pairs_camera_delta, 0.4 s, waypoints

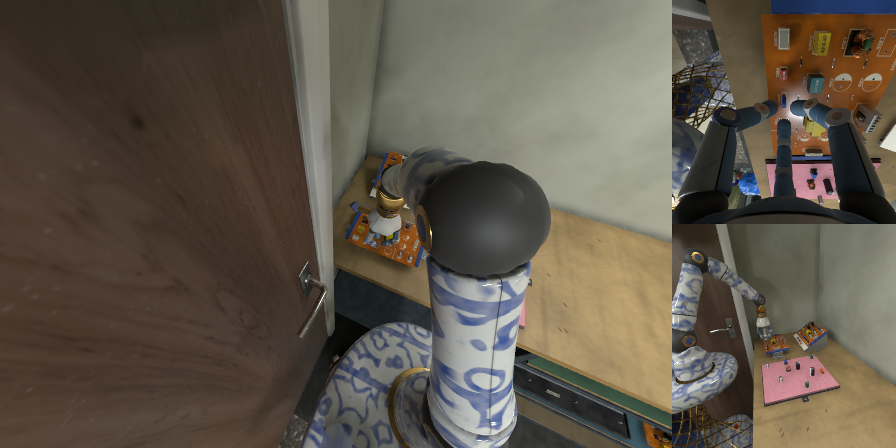R 131 50 719, 0 58 82, 82 -46 33, 18, tips 0 -17 146, 15 9 146, -15 9 146. Base. Camera 677, 0 -59 -81

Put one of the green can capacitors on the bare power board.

position x=+138 y=+4 z=-27 rotation rx=-0.5 ry=+9.9 rz=+14.0 grip=+5 thumb thumb_x=+0 thumb_y=-2 thumb_z=+0 index index_x=+2 index_y=+2 index_z=+0 middle middle_x=-2 middle_y=+1 middle_z=+0 | base forward=+0 left=+0 turn_left=+0.0
